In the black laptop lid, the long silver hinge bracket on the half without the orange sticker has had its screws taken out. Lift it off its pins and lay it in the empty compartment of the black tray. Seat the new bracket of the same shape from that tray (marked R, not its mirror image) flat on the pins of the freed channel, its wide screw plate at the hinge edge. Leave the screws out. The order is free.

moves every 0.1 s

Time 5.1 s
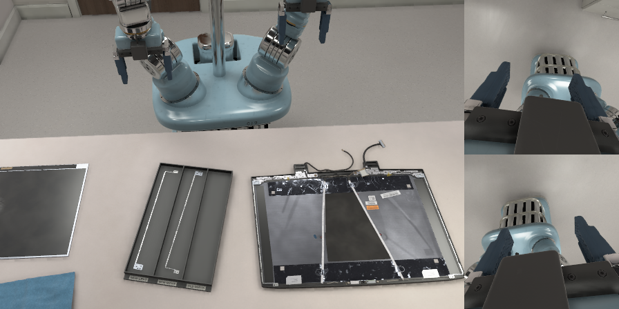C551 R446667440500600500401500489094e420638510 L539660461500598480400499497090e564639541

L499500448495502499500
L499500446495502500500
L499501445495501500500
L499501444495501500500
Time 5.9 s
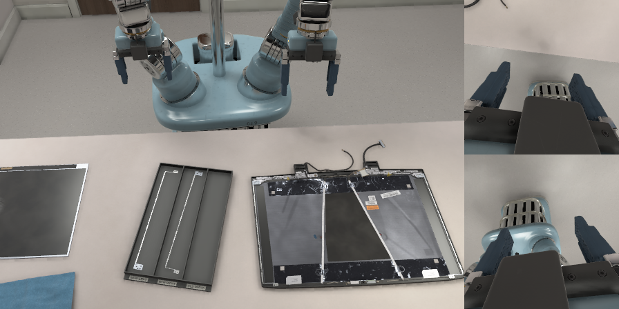C551 R446667440500600500401500489094e420638510 L537661417499595469400499502090e549643507

L495501457493502500500
L493501458491503500500
L491502459490504500500
L490503459489504501500
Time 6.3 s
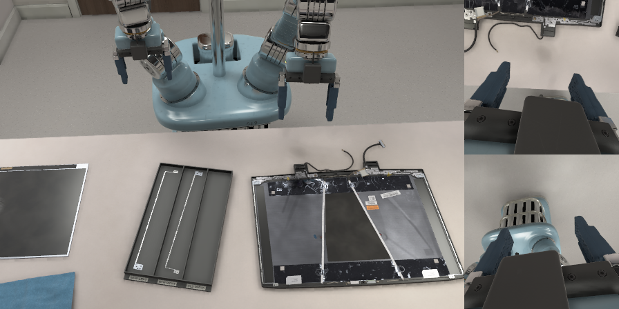C551 R446667440500600500401500489094e420638510 L534663399497591458400500507090e544650494

L489503460489504501500
L488503461489504501500
L489505461489504501500
L491506464490503501500
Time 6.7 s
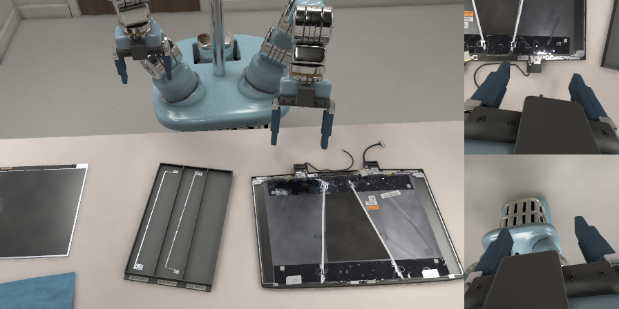C551 R446667440500600500401500489094e420638510 L529665383493584446401500513090e540657484

L493505469491503501500
L494504477493502501500
L496503485495501500500
L498500493497501500500
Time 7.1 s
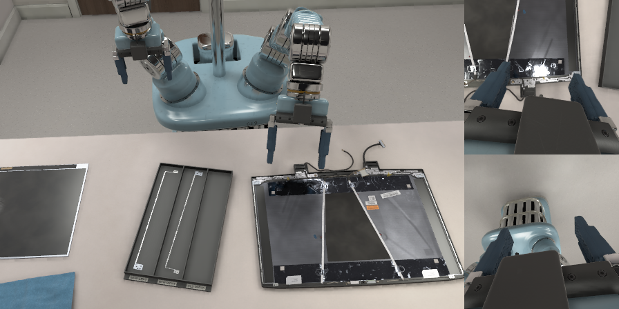C551 R446667440500600500401500489094e420638510 L527668374491579439401500515090e538662478

L499499498
hold
hold
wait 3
L501497502
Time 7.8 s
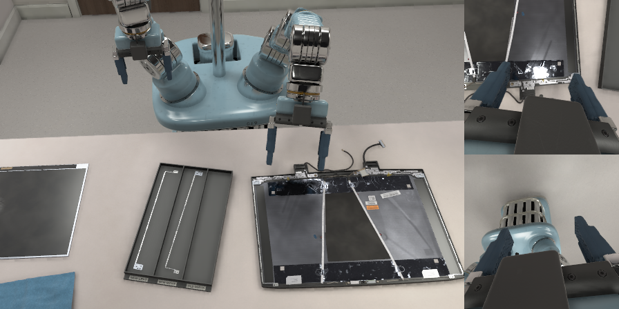C551 R446667440500600500401500489094e420638510 L527668374490578439401500516090e538663478

L501497503
hold
hold
hold
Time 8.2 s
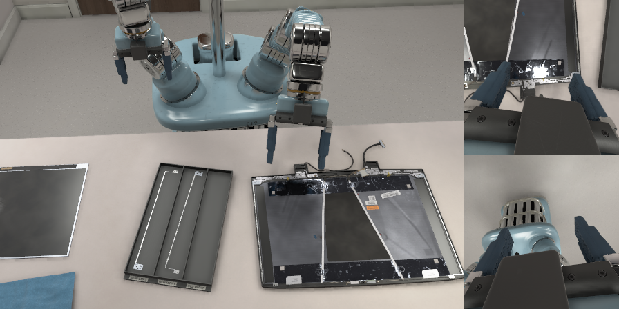C551 R446667440500600500401500489094e420638510 L527667374490578439401500516090e538662479

L509507492498496500500
L517516483495492500500
L522521478494489501500
L521518481494490501500
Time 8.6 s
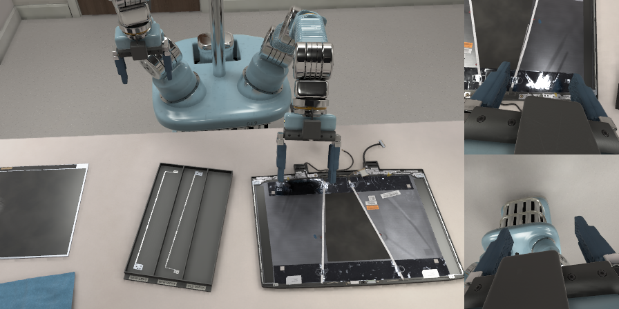C551 R446667440500600500401500489094e420638510 L532673368496575434400500506090e541661480

L514511488496494500500
L506503496
L500498500499499500500
hold
